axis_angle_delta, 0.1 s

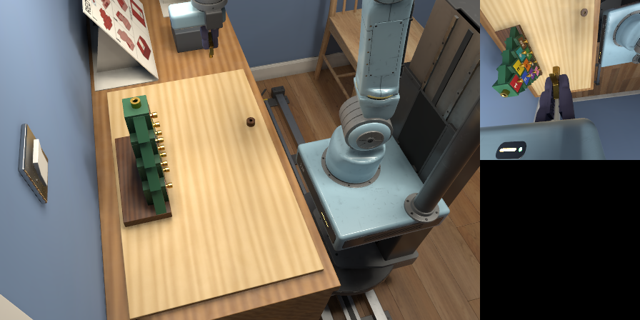R 423 -97 1137, 0 0 -100, -100 0 0, 7. Camera 552 618 1678, -16 -59 -79, -97 25 0

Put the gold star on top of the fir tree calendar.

position: 5.2 2.0 0.1; rotation: -0.07 0.00 -1.00 0.5; gripper: 0.0
